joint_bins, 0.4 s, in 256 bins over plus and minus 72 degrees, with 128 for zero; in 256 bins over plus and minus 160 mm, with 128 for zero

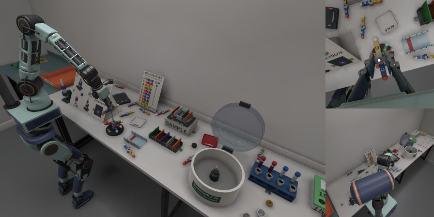R joints 45 17 -23 117 35 45 -89, 290 -380 1023, 32 -2 -95, -5 -100 0, 28. Torso joints 388. Base. Camera -270 -1189 1687, 66 47 -58, 59 -81 2

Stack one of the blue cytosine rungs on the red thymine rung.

136 141 137 133 145 114 109 34 128 128 128 128
